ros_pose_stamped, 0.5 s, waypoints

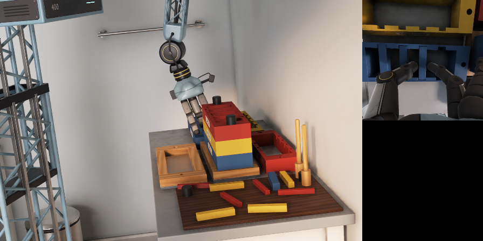R 430 381 56, 28 7 -96, 39 -92 5, 24, tips 0 -24 176, 30 124 157, 0 23 178, -30 124 158. Base. Camera 1041 -1423 537, -35 91 -24, 94 33 -9
pose: {position: {x: 0.4297, y: 0.3810, z: 0.0558}, orientation: {x: -0.968, y: -0.201, z: -0.148, w: 0.007}}
gripper: {position: 0.0236}
thumb: {thumb_x: 0.0000, thumb_y: -0.0243, thumb_z: 0.1757}
index: {index_x: 0.0303, index_y: 0.1241, index_z: 0.1571}
middle: {middle_x: 0.0000, middle_y: 0.0226, middle_z: 0.1785}
ring: {ring_x: -0.0303, ring_y: 0.1239, ring_z: 0.1577}
base: {forward: 0.0000, left: 0.0000, turn_left: 0.000}

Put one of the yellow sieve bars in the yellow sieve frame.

pose: {position: {x: 0.3672, y: 0.4012, z: 0.1784}, orientation: {x: -0.968, y: -0.201, z: -0.148, w: 0.007}}
thumb: {thumb_x: 0.0000, thumb_y: -0.0244, thumb_z: 0.1756}
index: {index_x: 0.0303, index_y: 0.1244, index_z: 0.1568}
middle: {middle_x: 0.0000, middle_y: 0.0216, middle_z: 0.1775}
ring: {ring_x: -0.0303, ring_y: 0.1247, ring_z: 0.1568}
base: {forward: 0.0001, left: 0.0000, turn_left: 0.000}
